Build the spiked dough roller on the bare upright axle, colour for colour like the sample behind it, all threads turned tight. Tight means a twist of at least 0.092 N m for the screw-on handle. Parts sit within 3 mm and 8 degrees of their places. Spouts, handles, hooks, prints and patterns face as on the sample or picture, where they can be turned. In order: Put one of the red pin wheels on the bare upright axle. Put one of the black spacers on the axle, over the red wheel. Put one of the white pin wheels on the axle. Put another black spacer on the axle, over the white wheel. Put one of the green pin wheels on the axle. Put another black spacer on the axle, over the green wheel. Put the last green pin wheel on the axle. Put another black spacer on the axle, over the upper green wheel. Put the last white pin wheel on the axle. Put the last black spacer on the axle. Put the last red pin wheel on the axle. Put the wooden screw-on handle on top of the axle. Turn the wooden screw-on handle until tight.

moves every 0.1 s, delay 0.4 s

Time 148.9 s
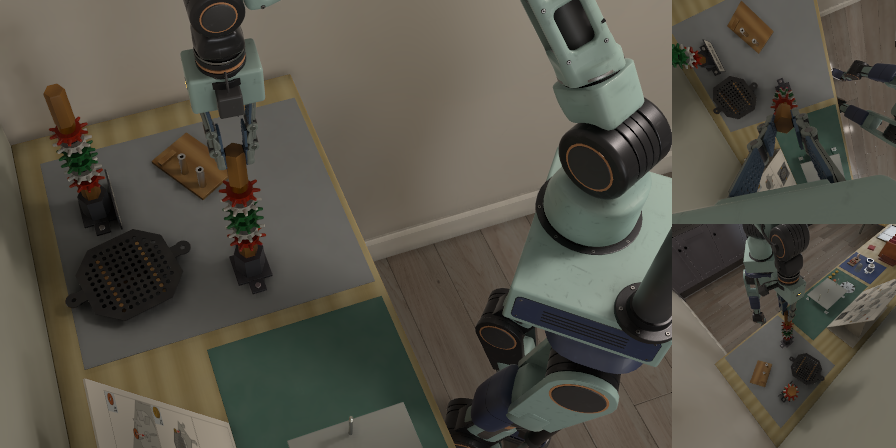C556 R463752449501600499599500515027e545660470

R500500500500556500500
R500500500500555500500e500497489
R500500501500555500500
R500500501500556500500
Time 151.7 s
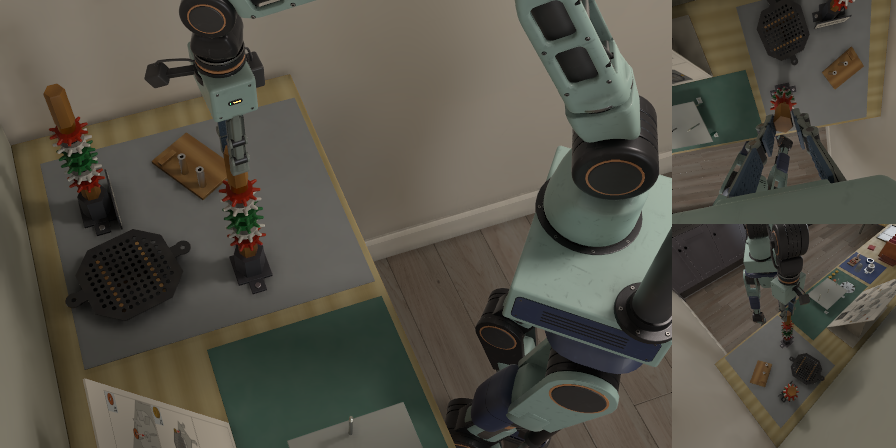C556 R463752449501600499461501592035e544652441

R500500500500469500500
R500500500500457500500
R500500501500449500500
R500501500500446500500e501501512
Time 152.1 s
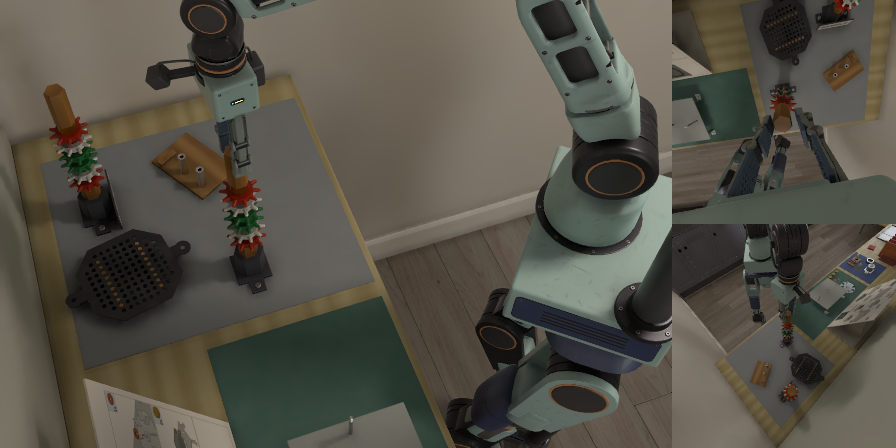C556 R463752449501600499454501589039e545652441

R500501500500447500500
R500500500500447500500
R500500500500447499500
R500500500500448499500
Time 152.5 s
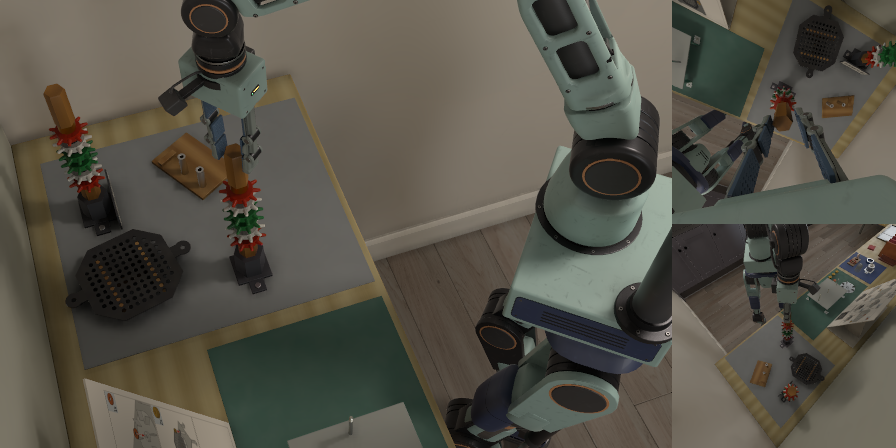C556 R463752449500600499409501542039e545652444

R500500500500447500500
R500500500500446500500
R500500500500446500500
R500500500500447500500e500503514
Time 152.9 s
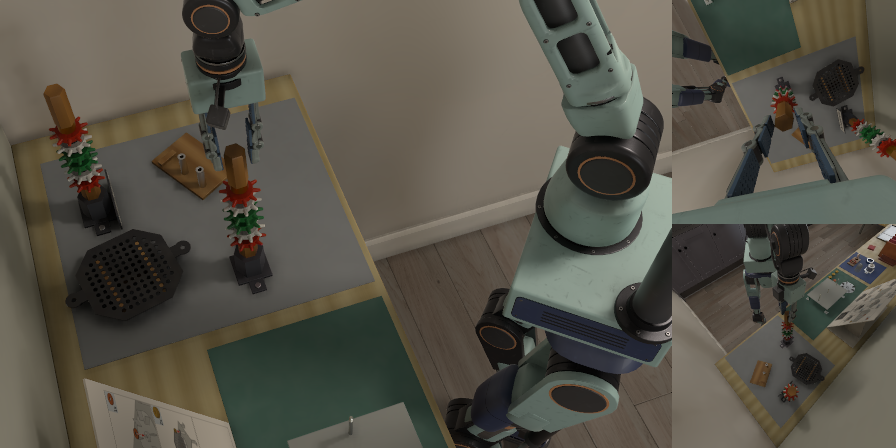C556 R463752449501600499407501464039e545652448

R500500500500447500500
R500500500500448500500
R500500499500447500500
R500500500500446499500
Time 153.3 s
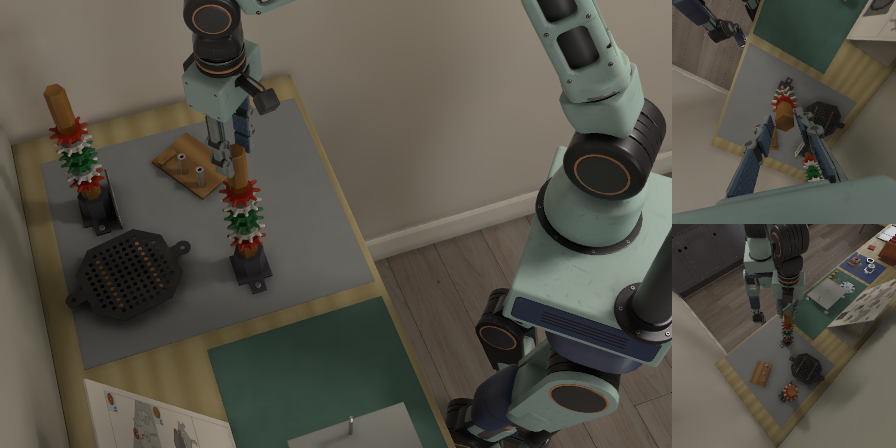C556 R463752449500600499462500408039e545653452

R500500500500447499500
R500500500500447500500e500506516
R500501500500447500500
R500501500500448500500
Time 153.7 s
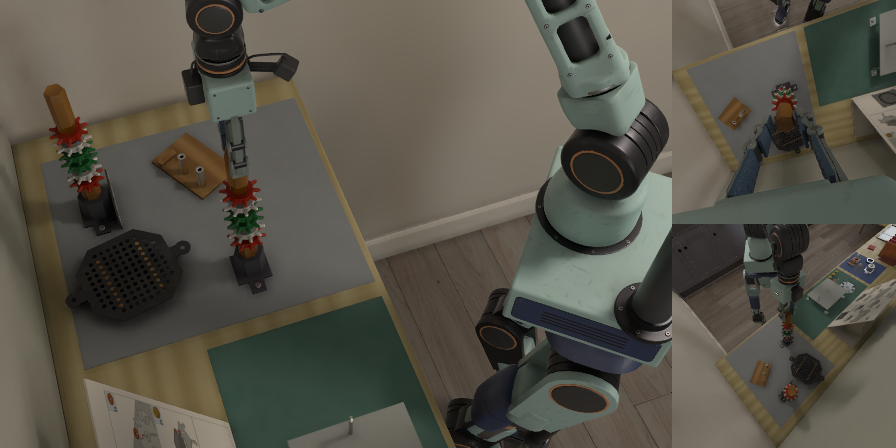C556 R463752449500600499539499408039e546654457

R500500499500448500500
R500500500500447500500
R500500500500446500500
R500501500500446500500e498511519
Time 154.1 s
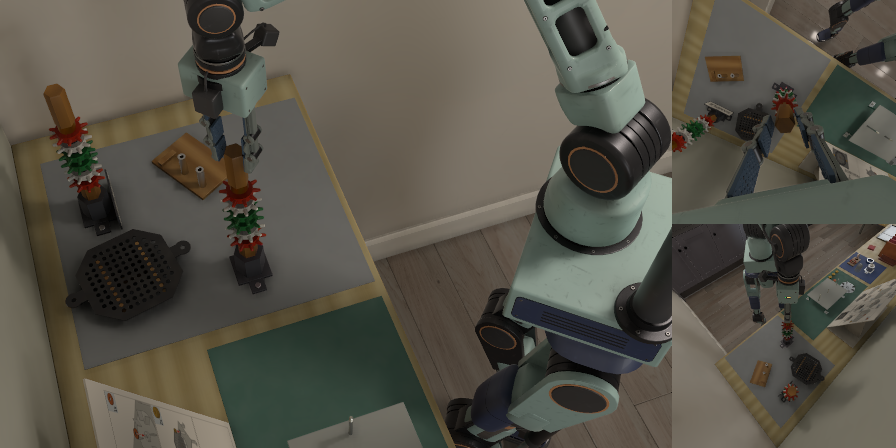C556 R463752449501600499593499464039e545657464

R500501500500452500500
R500500500499462500500
R500500500500476500500
R500500500500490500500
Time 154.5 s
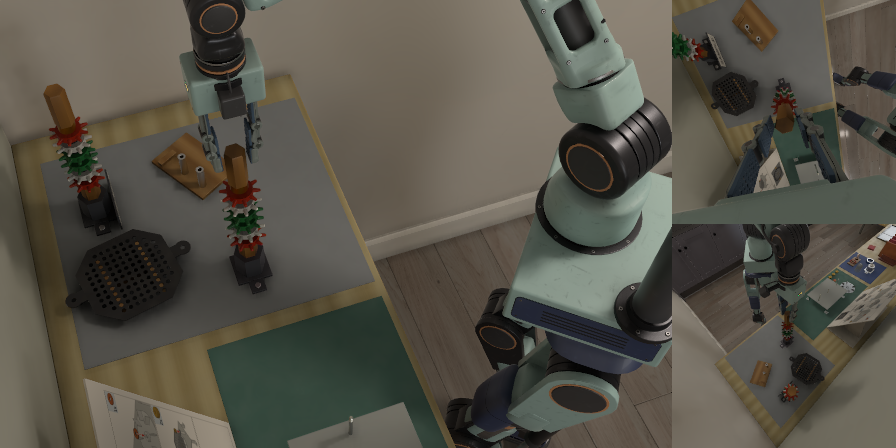C556 R463752449500600500591500542039e545660470

hold
hold
R500500500500500500486
hold
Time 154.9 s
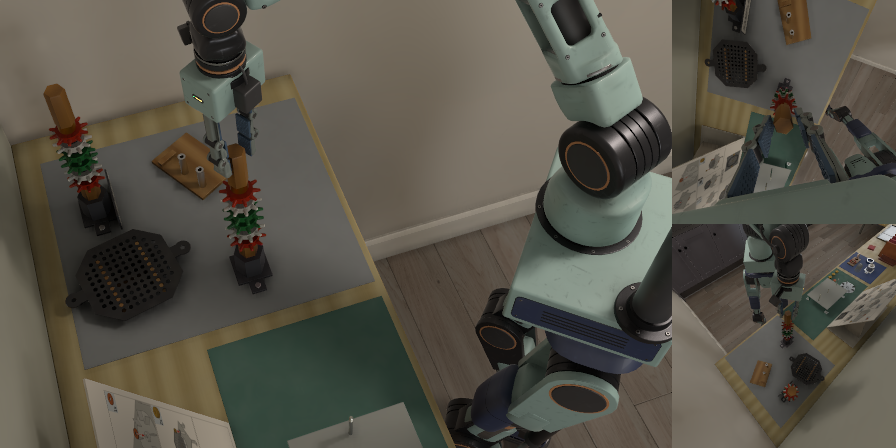C556 R463752449500600499560500580039e544663476

hold
hold
R500500500500507500500
R500500500500518500500
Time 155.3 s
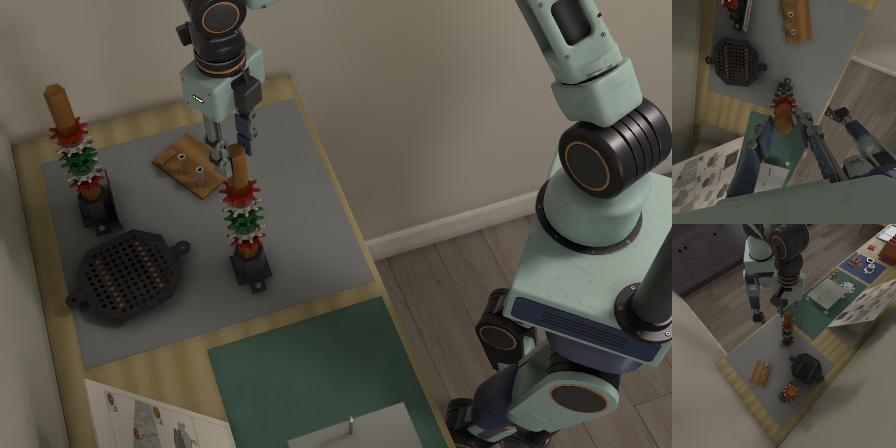C556 R463752449501600499560500580035e544664476

R500500500500531500500
R500500500500545500500
R500500500500552500500
R500500500500555500500
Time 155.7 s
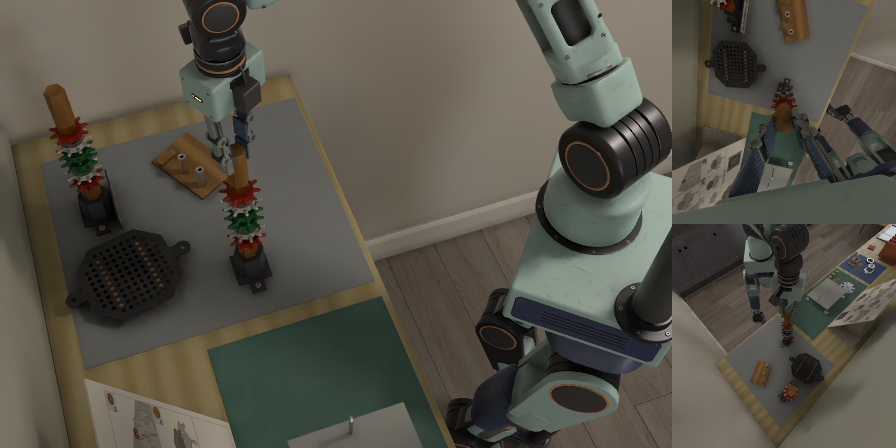C556 R463752449501600499566500575027e544663476

R500500500500555500500e500493486
R500500501500556500500
R500500501500556500500
R500500500500556500500
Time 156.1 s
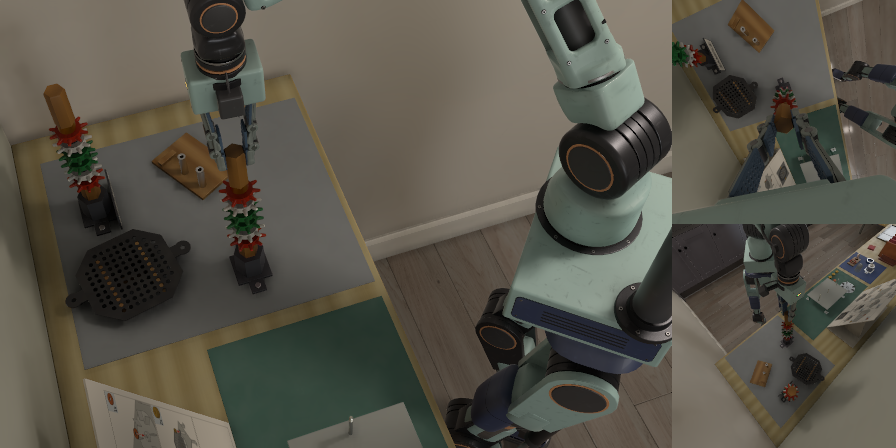C556 R463752449500600499598500517027e545659469

R500500500500556500500
R500500500500555499500
R500500500500555499500
R499500500501555500500
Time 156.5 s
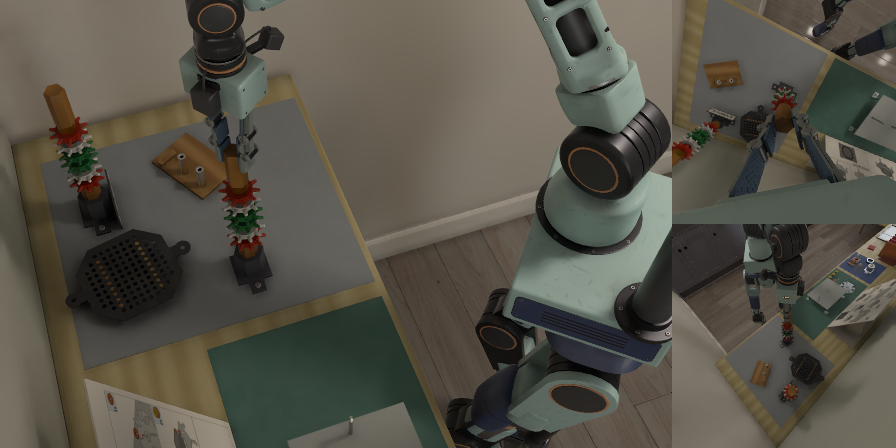C556 R463752449500600499579499438027e546656463

R500500501501556500500
R500500501500555500500e501498492
R500499501500555500500
R500499501500556500500
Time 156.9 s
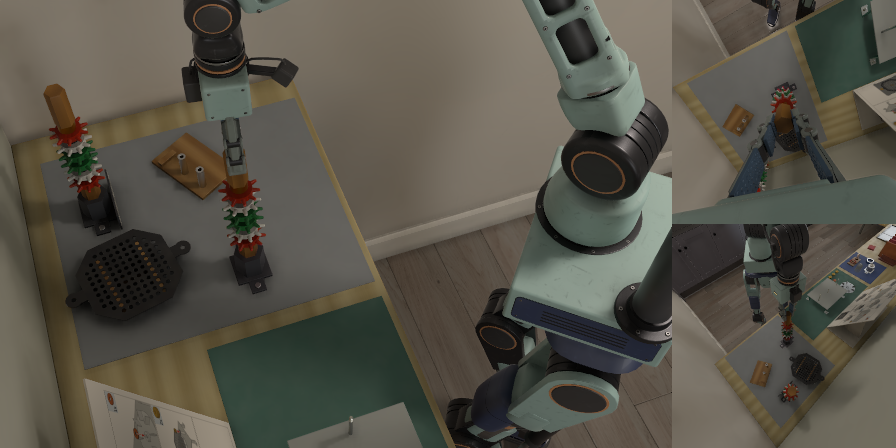C556 R463753449501600499507499400027e545654456

R500500500501554501500
R500500500501556500500
R500500500500556500500
R500500500500555500500
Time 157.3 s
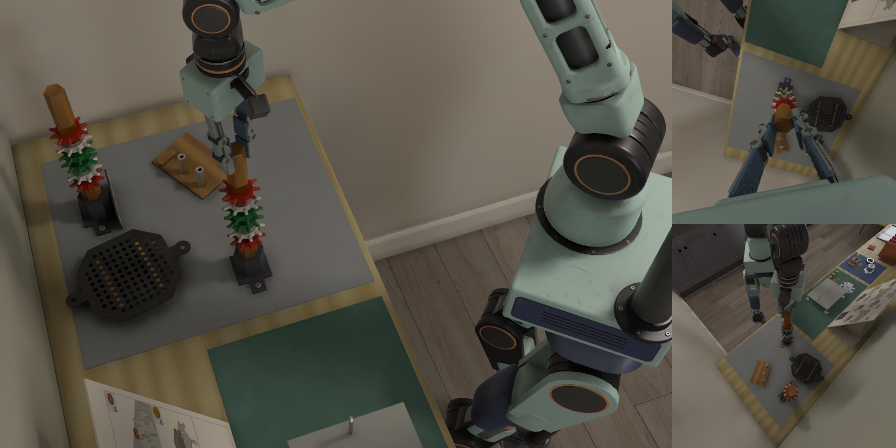C556 R463753449501600499431500428027e545653452

R500499500500555500500
R500499500500556501500
R500499500501549501500
R500499500501537500500e500500497
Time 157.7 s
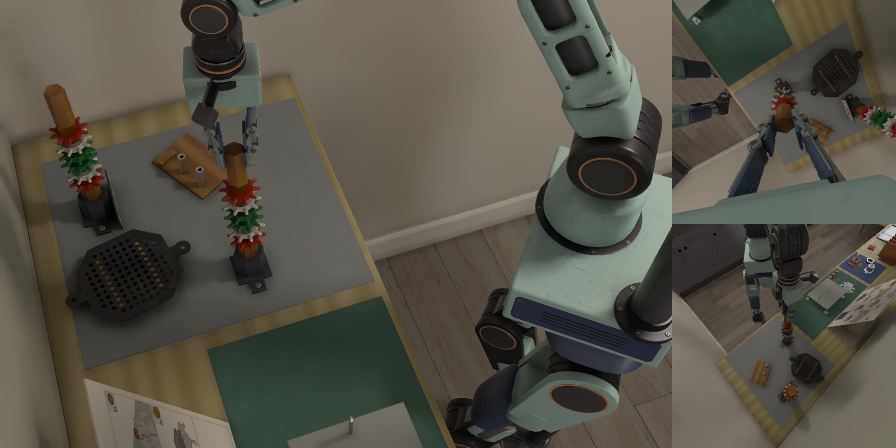C556 R463753449501600499400501502027e545652447

R500499500500524500500
R500500501500510500500
hold
R500500500500500500500
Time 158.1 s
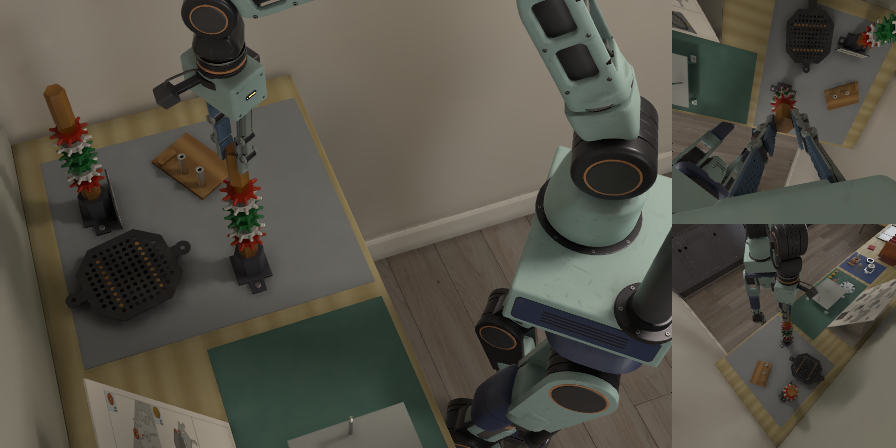C556 R463753449501600499430501571027e545652442

hold
R500499500500500500512
hold
hold
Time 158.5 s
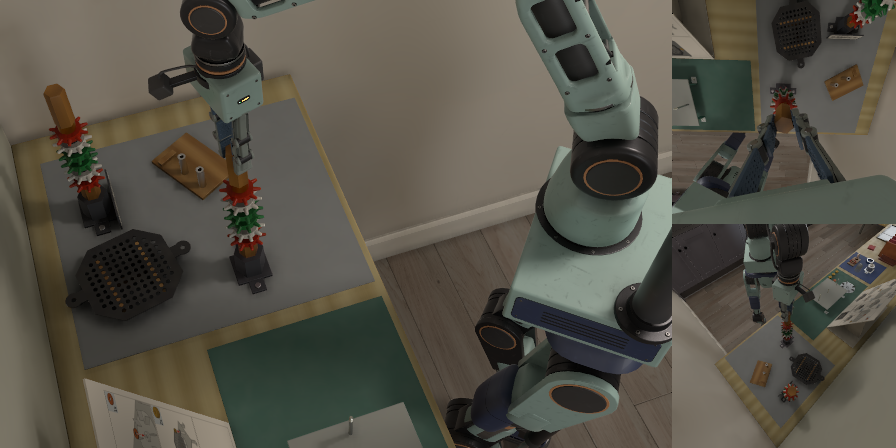C556 R463753449501600499441501581027e545652442

hold
hold
hold
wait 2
R500501500500494500500
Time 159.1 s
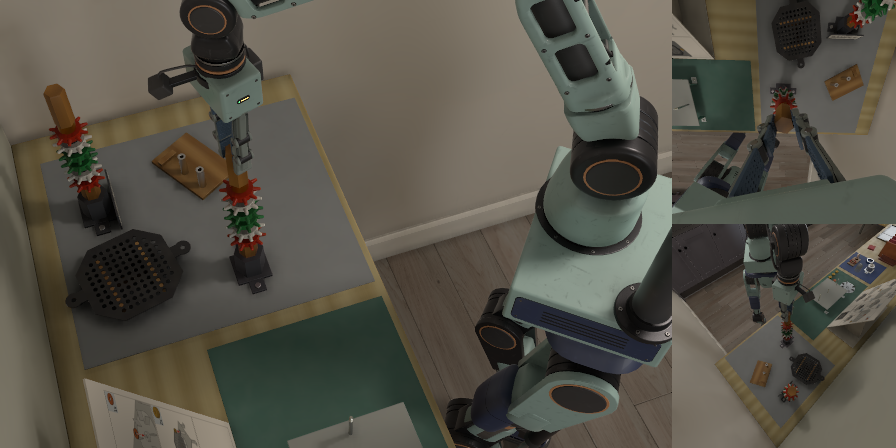C556 R463753449501600499441501581028e544652442

R500501500500483500500
R500500500500469500500
R500500500500456500500
R501500500500449500500
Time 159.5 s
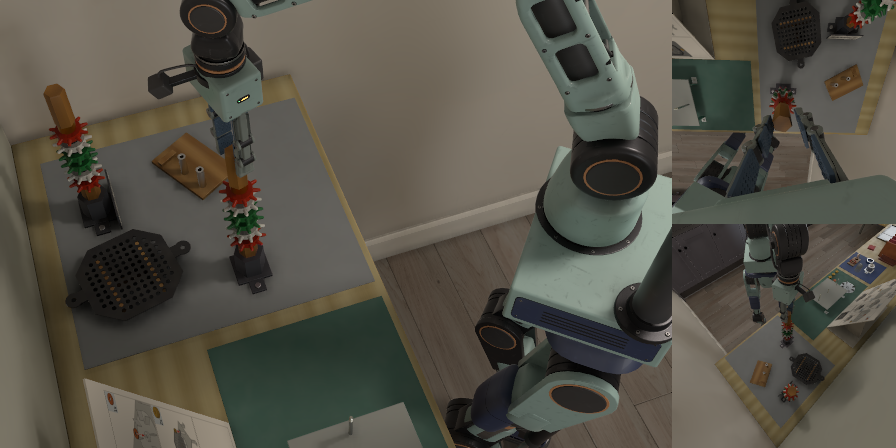C556 R463752449501600499441501581039e545652442

R500500500500447500500
R500500500500446500500
R500500500500448500500
R500500500500447500500
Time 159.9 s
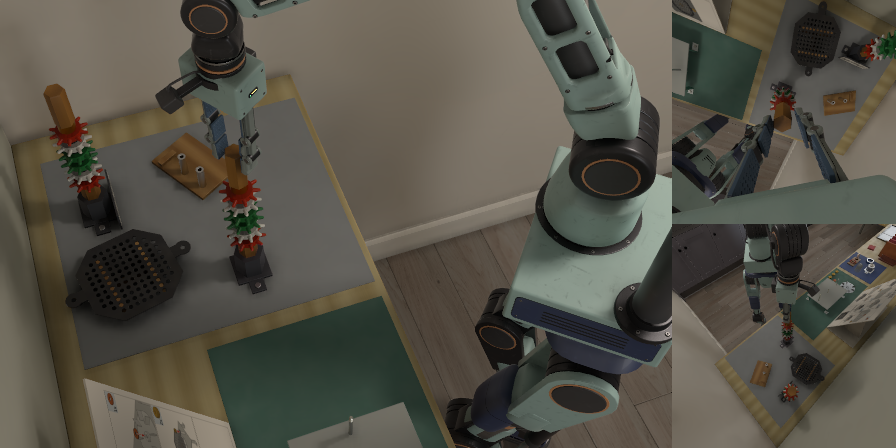C556 R463753449501600499413501548039e545652444

R500500500500446500500
R500500500500446499500e499503513
R500500500500446499500
R500500500500446500500
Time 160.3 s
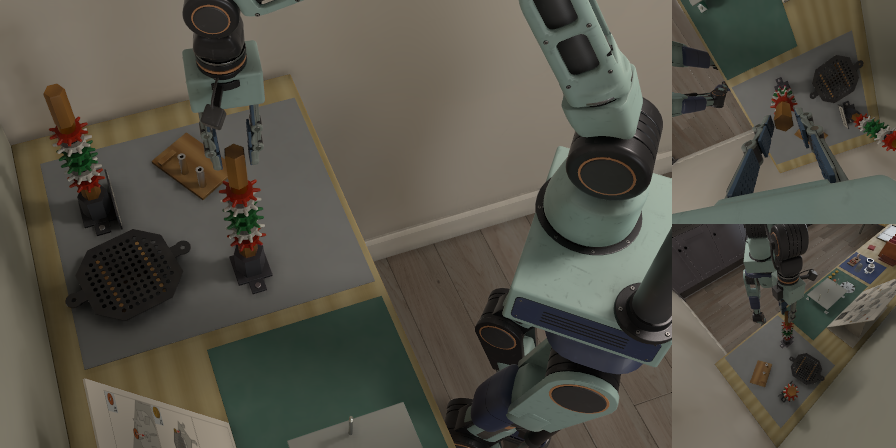C556 R463753449500600499404500472039e545652448

R500500500500448500500
R500500499500447500500
R499501500500448500500
R500501500500447500500e500505516
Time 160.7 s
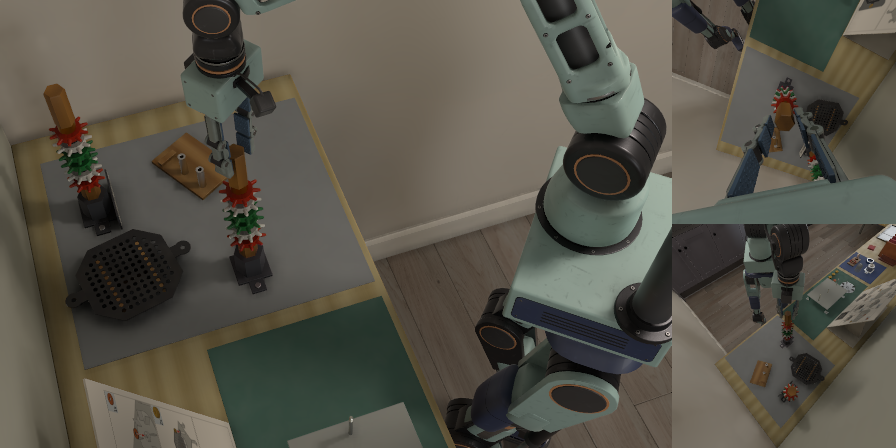C556 R463752449501600499455500411039e545653453

R500500500500447500500
R500500500500447500500
R500500499500447500500
R500500500500448500500
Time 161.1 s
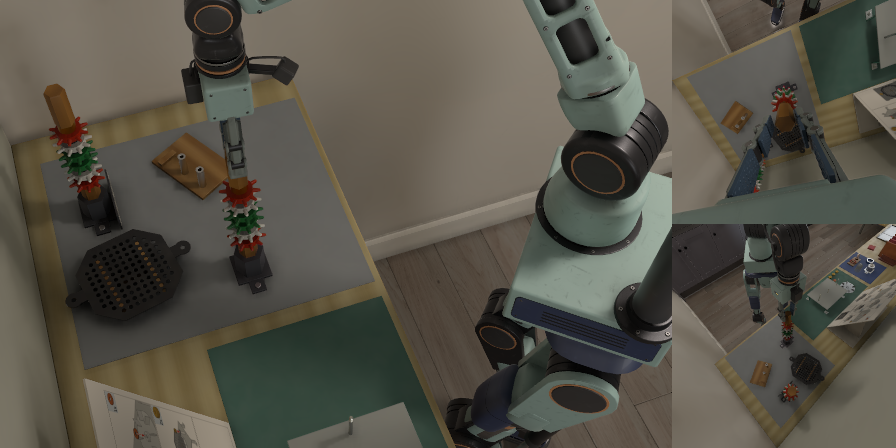C556 R463753449501600499533499406039e545654457

R500500500500447500500
R500501500500446500500e498510519
R500501500500447500500
R500500500500448500500
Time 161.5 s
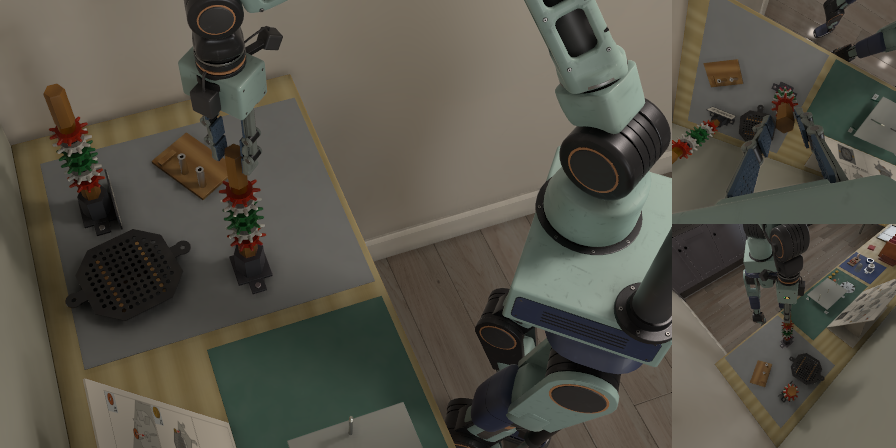C556 R463752449500600499591499458039e545657464

R500500499500446500500
R500500500500452500500
R500500500500463500500
R500500500500476500500
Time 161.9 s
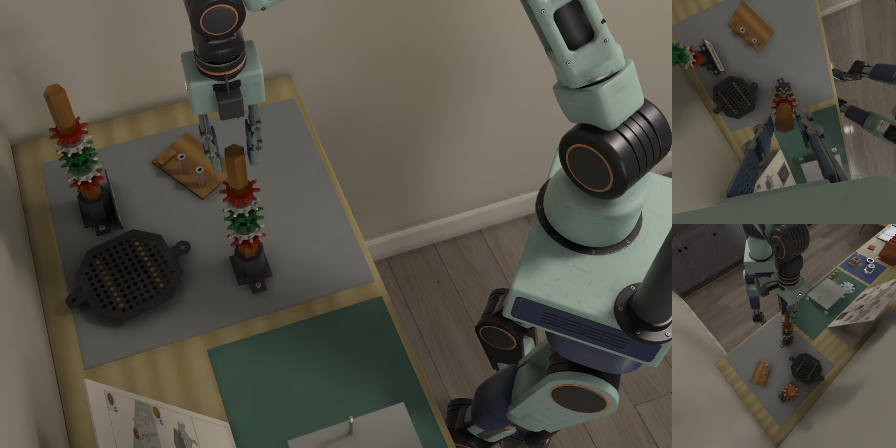C556 R463753449500600499594500535039e545660471

R500501500500489500500
hold
hold
R500500500500501500486
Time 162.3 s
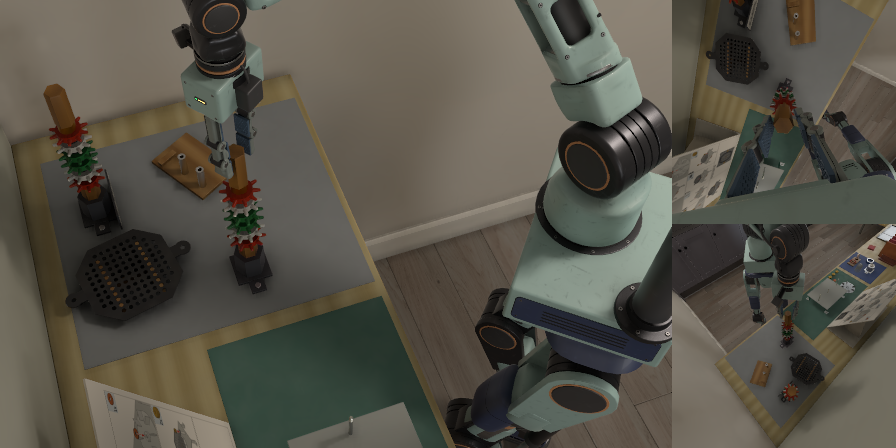C556 R463752449500600499549501587039e544664477

hold
hold
hold
hold
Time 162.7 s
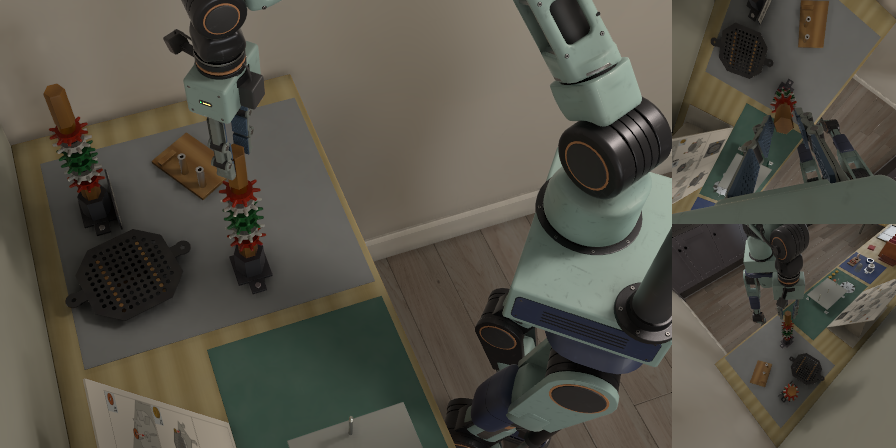C556 R463752449500600499540501592039e544665478

hold
R501500500500506500500
R501500500500517500500
R500500500500531500500
R500500500500545499500e500492488
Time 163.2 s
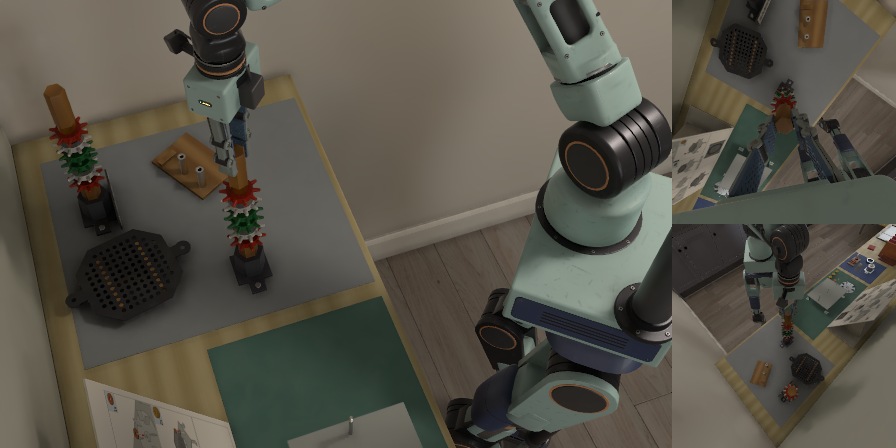C556 R463752449500600499541501591027e544665478

R500500500500553499500
R500499500500554500500
R500499500500554500500
R500499500500554500500
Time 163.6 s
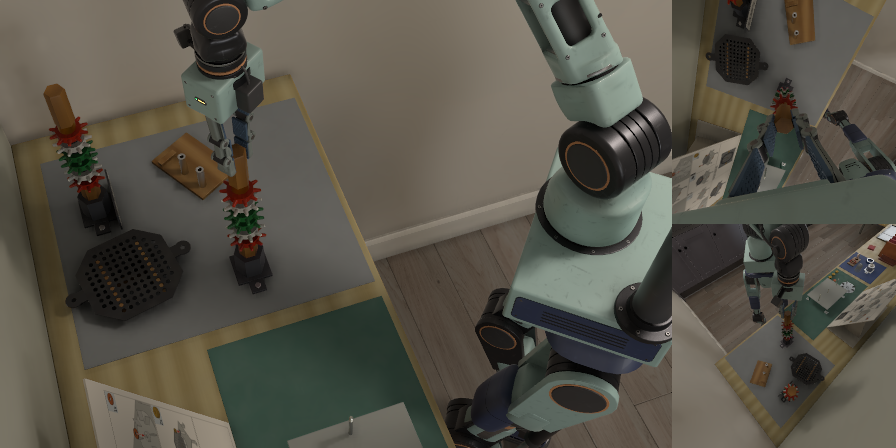C556 R463753449500600499562501578027e545663475

R500499500501555500500
R500499500501555500500
R499499500500556500500e500495487
R499500501500555500500
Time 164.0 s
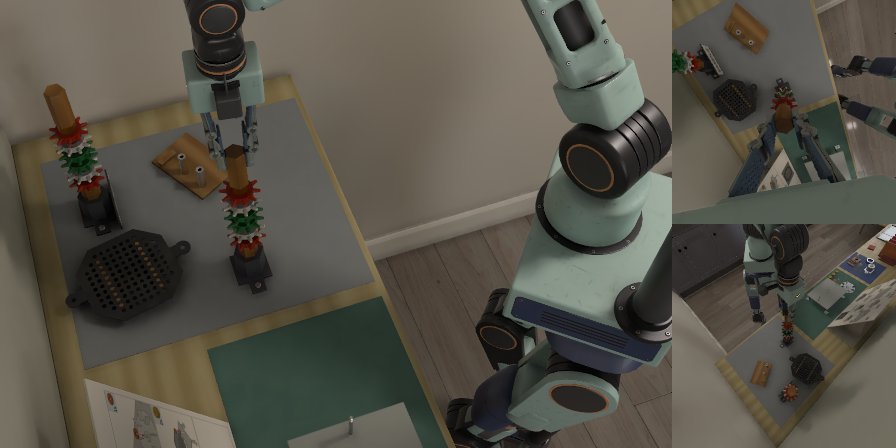C556 R463753449501600499599499510027e545659468

R500500502500556500500
R500500500500555500493
R500500500500548500500
R499500500500539500500
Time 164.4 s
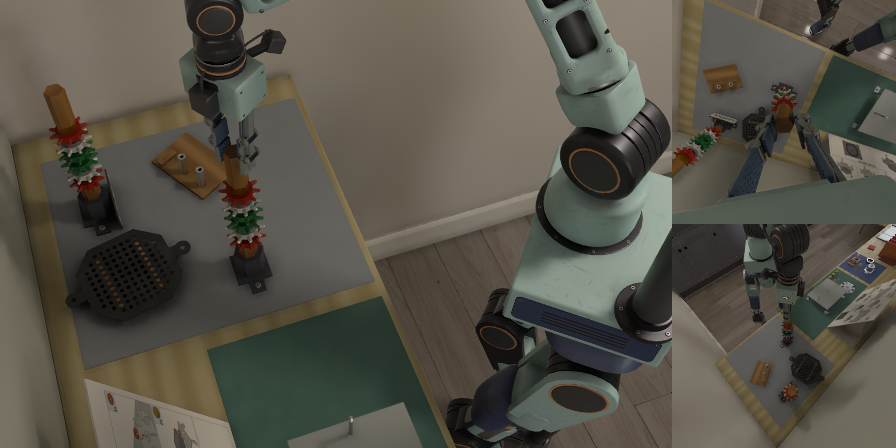C556 R463753448501600499575499434032e545656461

R500500501501525500500
R500500502501512500500
hold
hold
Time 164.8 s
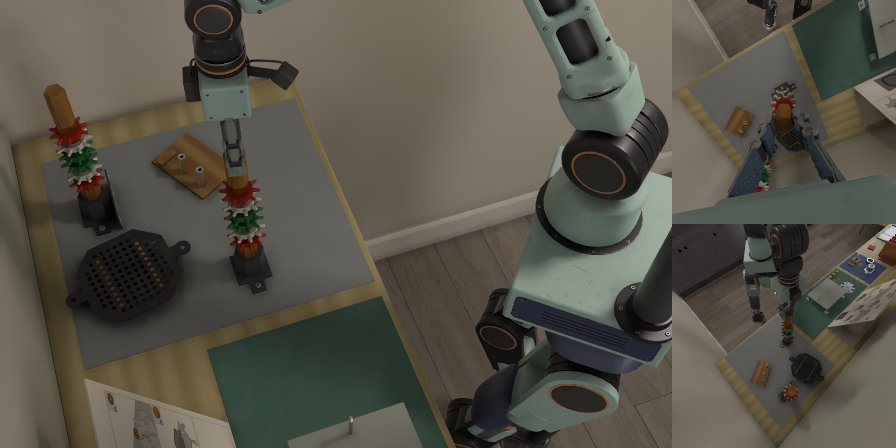C556 R463753448501600499506499400030e545654456

R500500501500501500513
hold
hold
hold
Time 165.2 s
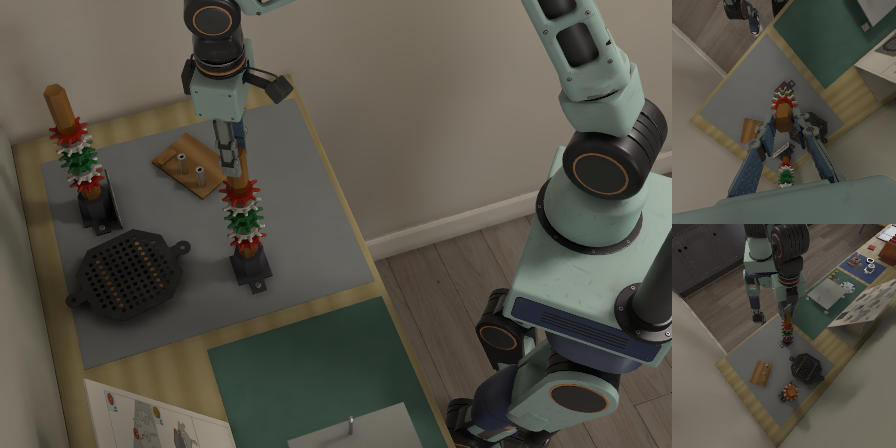C556 R463753448501600499484499401031e545653454

R500499499
R500491500
R501481500500499500506
R505469499
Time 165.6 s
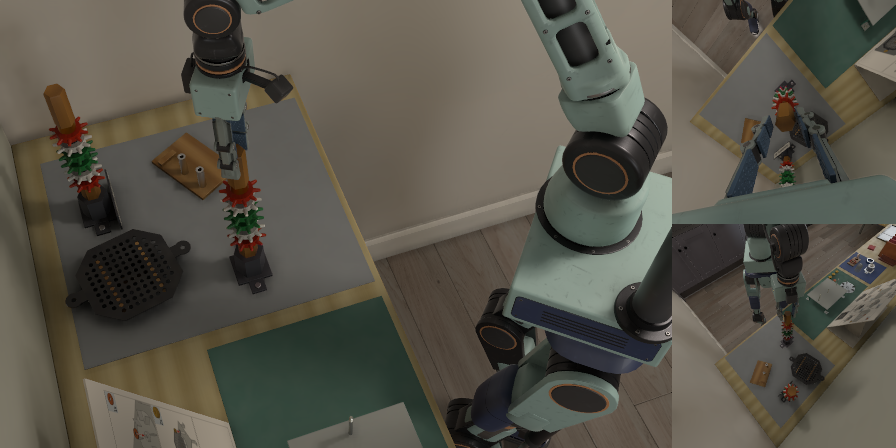C556 R463753449501600499483499401044e545653454

R512462498500500500508
R528466497
R543477495500500500504
R548485495
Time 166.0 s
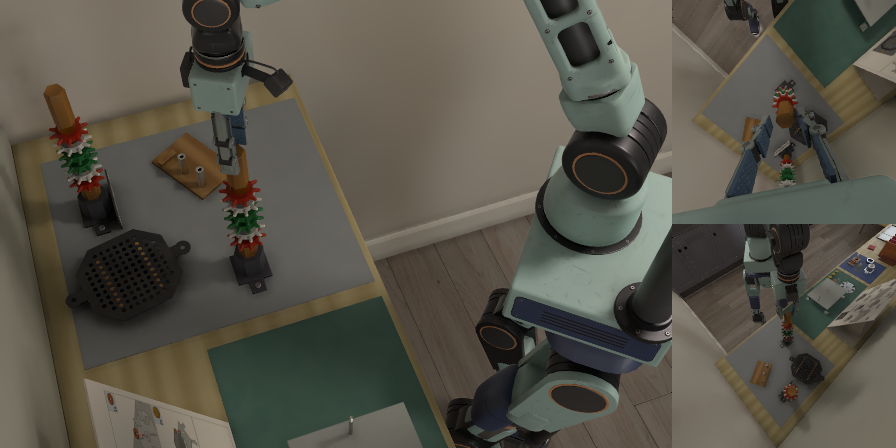C556 R463749449501600499484499401047e547652453

R544489495
R533493496
R522496497
R511498499
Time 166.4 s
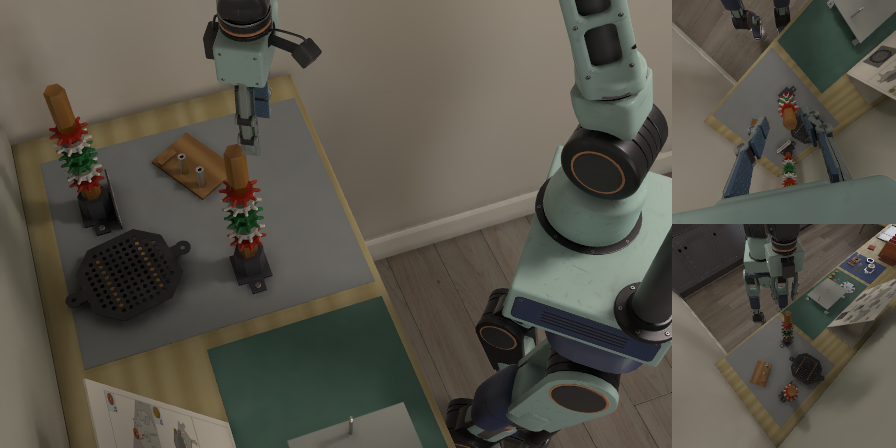C556 R475735447500600499484499401059e560645447

hold
hold
hold
hold
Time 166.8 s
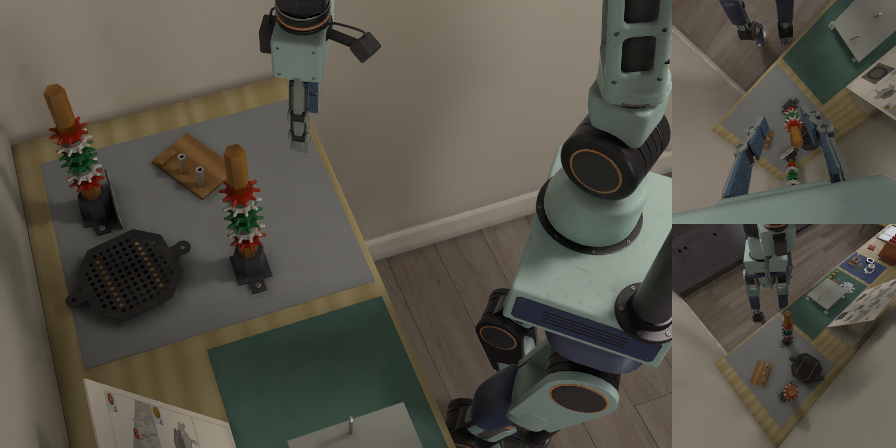C556 R490732446500600499484499401059e575641439

hold
hold
hold
hold
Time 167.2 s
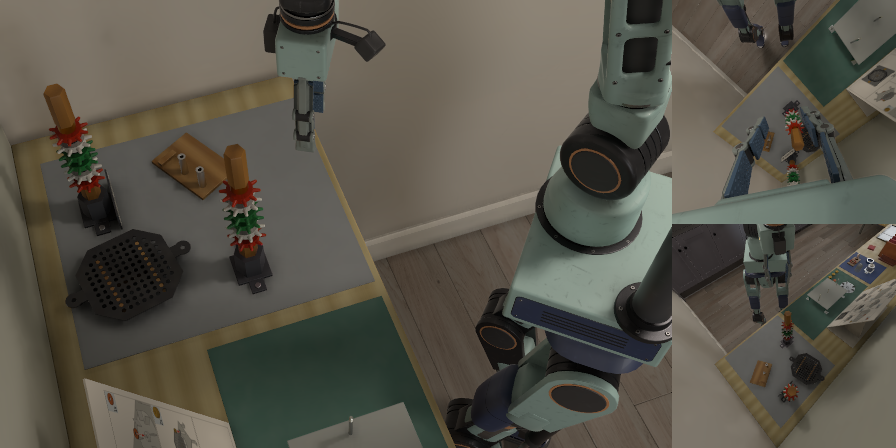C556 R491731446500600499484499401059e575641438

hold
hold
hold
hold
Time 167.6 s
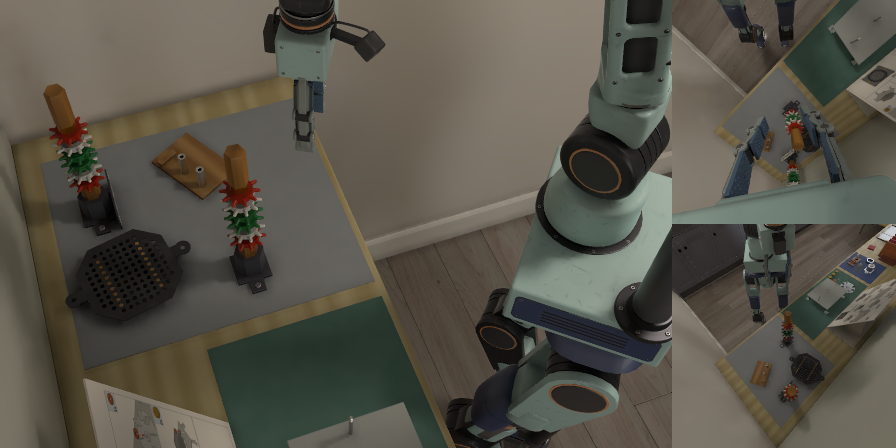C556 R491731446501600499484499401059e575641438

hold
hold
hold
hold
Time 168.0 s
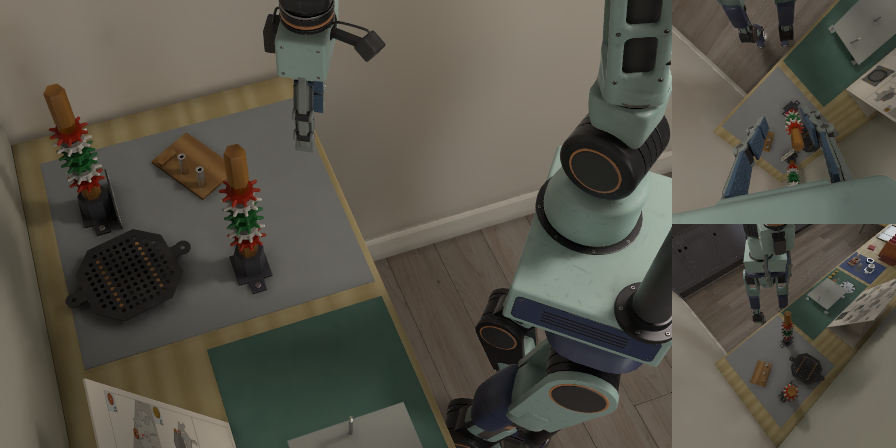C556 R491731446501600499484499401059e575641438

done
